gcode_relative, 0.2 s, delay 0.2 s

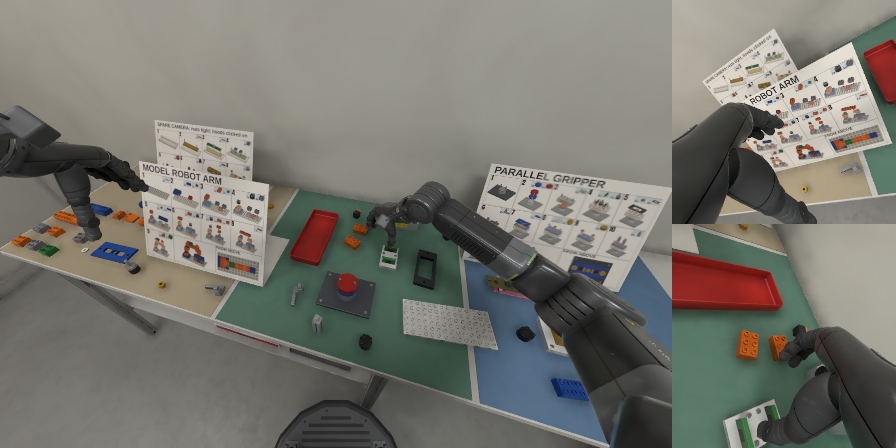R 549 -133 946, 0 0 -100, 88 48 0, 72, tips 15 3 125, 23 90 126, 7 90 125, -10 40 66, -22 39 60. L 369 358 1211, 0 0 -100, -100 0 0, 96, tips 15 12 123, 21 -106 124, 4 -106 125, -13 -107 122, -28 -104 102. Base. Head 0 45. Camera 71 -2 1470, 71 0 -71, 0 -100 0

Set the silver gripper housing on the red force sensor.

T1 G91 G1 X0.3 Y1.2 Z0.0 A0.0 B0.0 C0.0 S72.3
T2 G91 G1 X0.4 Y1.6 Z-0.6
M100 (base) -0.3 -1.8 0.4
